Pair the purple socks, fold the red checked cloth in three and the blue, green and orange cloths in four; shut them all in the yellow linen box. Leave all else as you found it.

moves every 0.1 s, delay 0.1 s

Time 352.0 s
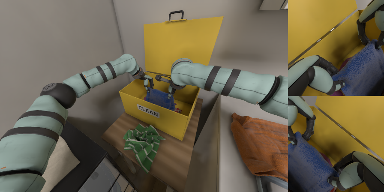C538 R528581348474597499544513589008t513531604i517551604m503553605e579537270 L502581365508597475434487426006t515469604i518450605m504450605e427541311 E520522

R495481489497500502500 L495481489497500502500t500485494m500505498
R496481489497500502500 L495481489497500502500
R496482489497500502500 L495481490497500502500
R495483489497500502500 L495482489497500502500
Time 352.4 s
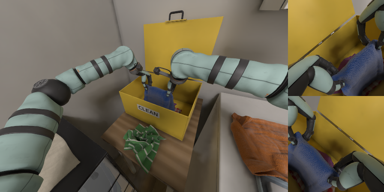C538 R526573344471596495543518588008t513531604i517551604m503552605e579533270 L500573361506596471435482427006t514469604i518450605m504450605e425537310 E520522

R494487487496500503500 L494487487495500503500
R493492485494500504500 L492492485494501504500
R493495484493500504500 L492495485494500505500
R492495484493500504500 L492495485494500505500
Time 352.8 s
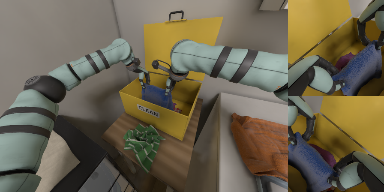C538 R522568339467594488542526587008t513531604i517551604m503552605e579529269 L497568356502594465435474428006t514469604i518450605m503450605e423533309 E520522

R492495484494500504500 L492494484493500504500m500505498
R493496485494500504500 L492496485494500504500
R496502490496500503500 L496502490496500503500
R500508495 L499508496
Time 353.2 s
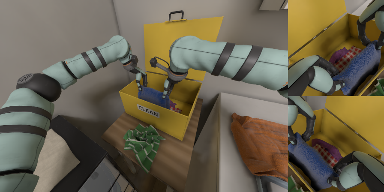C538 R518567332461590480540536584008t513530604i517550604m503552604e579528268 L493567350496590456438463431006t514469604i518451605m503451604e422531308 E520522

R501512498499500501500 L500511499
R501512499 L500512499499500501500
R501511498 L500511498
R501510498499500500500 L500510498
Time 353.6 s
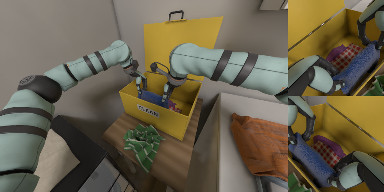C538 R518572331460589478540538583008t513530604i517550604m503552604e580531269 L492572349494589454438461432006t514469604i518451605m503451604e421533308 E520522

R501506498 L500505498
hold
L500499499
hold
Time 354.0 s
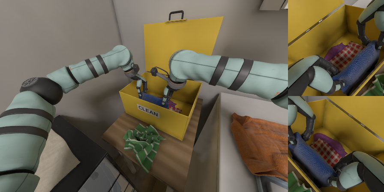C538 R518575331460589477540539583008t513530604i517550604m503552604e581533269 L492575349494589454438461432006t514469604i518451605m503451604e421534309 E520522

hold
hold
hold
hold
hold
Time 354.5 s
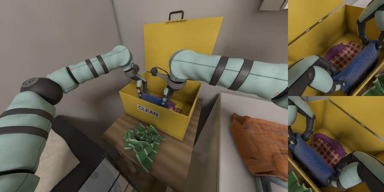C538 R518575331460589477540539583008t513530604i517550604m503552604e581533269 L492575349494589454438461432006t514469604i518451605m503451604e421535309 E520522

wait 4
R501502498 L500502499
R501507498500500501500 L501507499
R501509499 L501509499
R501509499 L501509499
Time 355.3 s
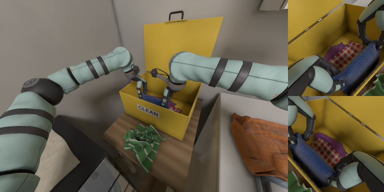C538 R518577331459589477540539583008t513530604i517550604m503552604e581534269 L492577349494589454438461432006t514469604i518451605m503451604e421536309 E520522

R501508499 L500509499500501500500
R501508499 L500508500
R503507502501500500500 L503507503
R505506505502500499500 L505506505501500499500
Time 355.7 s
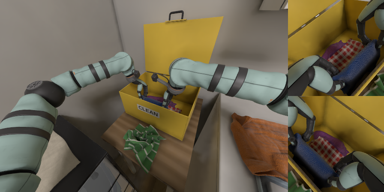C538 R518582332459588477540539583008t513530604i517550604m503552604e581537270 L492582349494589454438461433006t514469604i518451605m503451604e421538309 E520522

R506506507502500499500 L505505507502500499500
R506505507502500499500 L505505507503500499500
R506505507502500499500 L505505507
R506506507502500498500 L505505508502500499500
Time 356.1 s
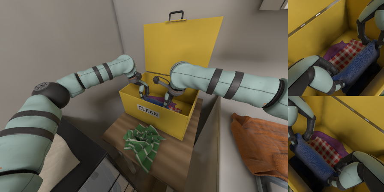C538 R520585335461590480540537584008t513530604i517550604m503552604e581539270 L495585352495590456437463432006t514469604i518451605m503451604e423540310 E520522

R507506510503500498500t501516494 L507506510503500498500
R509506513504500498500 L509507512504500497500
R510507514504500498500 L509507514504500497500e513506504
R510507514504500497500e495506502 L510507514504500498500
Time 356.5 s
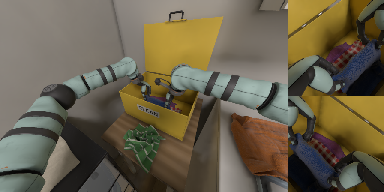C538 R523588340463591483541532585008t513531604i517550604m503552605e580542271 L498589358498591459436468430006t514469604i518451605m503451605e427543312 E520522

R510507514504500497500 L509507514505500498500
R510506514505500497500i500491497 L509507513505500497500
R510507513505500497500 L509506513504499497500
R510506513505501498500 L510505514505499497500
